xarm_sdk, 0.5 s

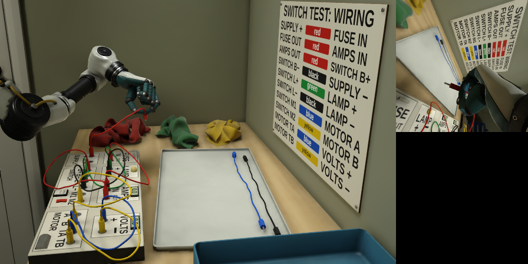R 350 -598 176, -48 -42 -77, 49 -86 16, 0, tips 17 37 106, 19 52 107, 6 45 63, -10 43 56, -22 42 51. Base. Camera -647 -1198 503, 87 38 -31, 40 -92 0
arm.set_servo_cartesian([349.5, -598.2, 176.5, 167.9, 38.2, 22.1])
arm.set_gripper_position(0)
arm.move_thumb(17.2, 37.3, 105.8)
arm.move_index(19.2, 51.8, 107.4)
arm.move_middle(6.3, 45.1, 62.7)
arm.move_ring(-10.5, 43.1, 55.6)
arm.move_little(-22.1, 41.9, 50.5)
base.move(0.0, 0.0, 0.0)

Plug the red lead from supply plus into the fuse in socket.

arm.set_servo_cartesian([312.6, -555.9, 160.3, 174.9, 50.1, 42.4])
arm.move_thumb(18.5, 47.4, 100.4)
arm.move_index(21.5, 41.1, 100.5)
arm.move_ring(-10.7, 43.4, 55.4)
arm.move_little(-21.4, 41.0, 51.1)
base.move(-0.1, 0.1, 0.0)
